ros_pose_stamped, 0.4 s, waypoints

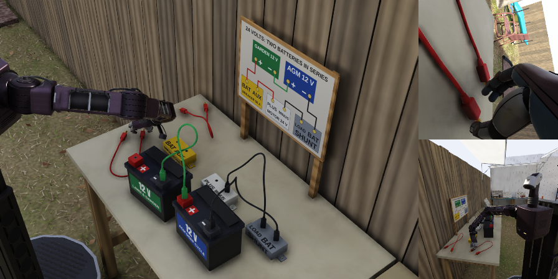R 453 -298 834, 45 26 -86, -40 91 6, 38, tips 12 14 104, 20 65 105, 5 64 105, -8 34 55, -18 33 50. Base. Camera -838 -1191 2115, 69 32 -65, 42 -91 0
pose: {position: {x: 0.4530, y: -0.2977, z: 0.8340}, orientation: {x: -0.192, y: 0.945, z: 0.084, w: 0.253}}
gripper: {position: 0.0379}
thumb: {thumb_x: 0.0124, thumb_y: 0.0140, thumb_z: 0.1043}
index: {index_x: 0.0202, index_y: 0.0649, index_z: 0.1052}
middle: {middle_x: 0.0050, middle_y: 0.0642, middle_z: 0.1051}
ring: {ring_x: -0.0082, ring_y: 0.0339, ring_z: 0.0551}
little: {little_x: -0.0183, little_y: 0.0332, little_z: 0.0497}
base: {forward: 0.0000, left: 0.0000, turn_left: 0.000}

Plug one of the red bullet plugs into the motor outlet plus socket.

pose: {position: {x: 0.4980, y: -0.2811, z: 0.9124}, orientation: {x: 0.010, y: 0.953, z: 0.173, w: 0.247}}
gripper: {position: 0.0378}
thumb: {thumb_x: 0.0123, thumb_y: 0.0142, thumb_z: 0.1043}
index: {index_x: 0.0201, index_y: 0.0649, index_z: 0.1051}
middle: {middle_x: 0.0050, middle_y: 0.0641, middle_z: 0.1052}
ring: {ring_x: -0.0082, ring_y: 0.0342, ring_z: 0.0554}
little: {little_x: -0.0179, little_y: 0.0333, little_z: 0.0490}
